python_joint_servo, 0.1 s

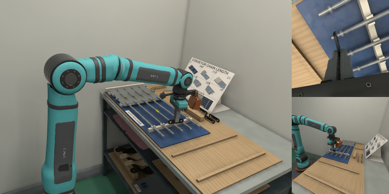R joints -26 1 104 0 75 16, 597 264 116, 1 1 -100, -18 98 1, 3. Camera 266 -774 705, 14 90 -40, 99 -13 7
arm.servo_j([-0.456, 0.010, 1.811, 0.005, 1.309, 0.273])
arm.gripper.move(0.003)

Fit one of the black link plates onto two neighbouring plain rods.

arm.servo_j([-0.423, -0.052, 1.927, -0.001, 1.267, 0.040])
arm.gripper.move(0.000)
